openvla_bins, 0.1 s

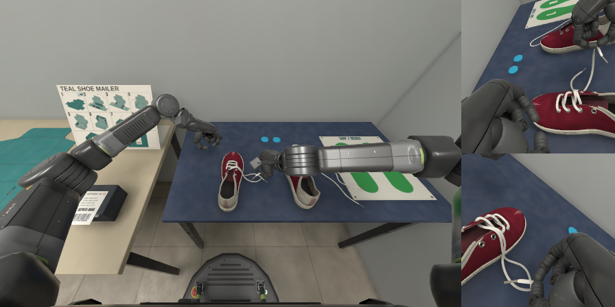R 117 72 579, -11 67 73, -14 -74 66, 0, tips 18 39 107, 19 51 109, 6 44 68, -10 41 60, -21 40 54. L -80 -20 610, 13 81 57, -88 35 -31, 5, tips 18 -32 107, 18 -62 108, 6 -43 74, -10 -40 66, -21 -39 60. Base. Head 0 46. Camera 602, 0 -66 -76

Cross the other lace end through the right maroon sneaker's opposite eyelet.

120 122 135 128 130 130 1 128 128 128 128 128 128 128 128 128 128 128 128 128 128 128 128 128 128 128 128 128 13 128 128 128 128 128 128 128 128 128 128 128 128 128 128 128 128 128 128 128 128
